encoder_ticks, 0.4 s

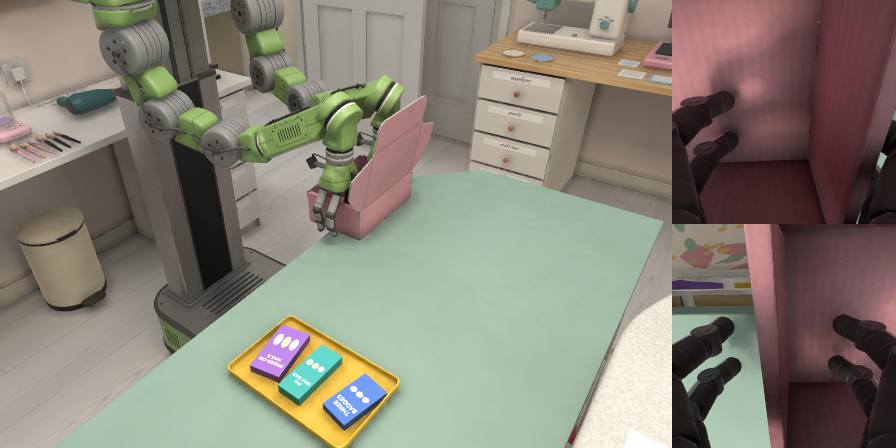R joints -13 18 46 53 71 -163 -5, 573 -90 832, 0 -4 -100, -1 100 -4, 74, tips 19 -45 147, 18 45 146, -18 45 147, -18 -45 147. L joints -13 16 50 48 60 -152 -15, 578 96 820, 0 6 -100, 1 100 6, 75, tips 18 45 147, 18 -45 146, -18 -46 146, -18 45 146. Torso joints 592. Base. Camera 1199 -888 1517, -51 64 -57, 79 61 -3
1896,2248,2576,2655,2855,195,1993,74,19,-45,147,18,45,146,-18,45,147,-18,-45,147,1899,2233,2612,2596,2731,318,1874,75,18,45,147,18,-45,146,-18,-46,146,-18,45,146,592,0,0,2048

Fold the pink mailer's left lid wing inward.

1883,2283,2539,2651,2825,209,1987,75,19,-45,147,18,45,146,-18,45,147,-18,-45,147,1895,2235,2600,2599,2717,321,1871,74,18,45,147,18,-44,147,-18,-48,147,-18,45,146,592,0,0,2048
